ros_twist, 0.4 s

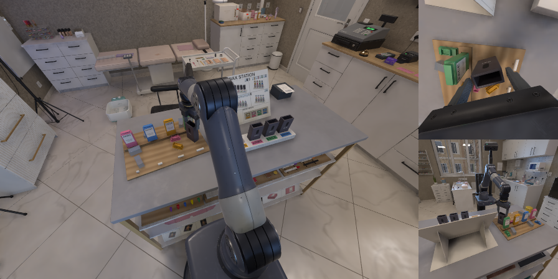R 647 18 1007, 0 0 -100, -87 -49 0, 79. Base. Head -18 48. Camera 17 129 1575, 64 -21 -74, -32 -95 0

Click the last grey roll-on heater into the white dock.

twist: {linear: {x: 0.001, y: -0.001, z: -0.025}, angular: {x: 0.00, y: 0.00, z: 0.00}}
gripper: {position: 0.079}
cmd_vel: {linear: {x: 0.000, y: 0.000}, angular: {z: 0.000}}
head: {pan: 0.00, tilt: 0.00}
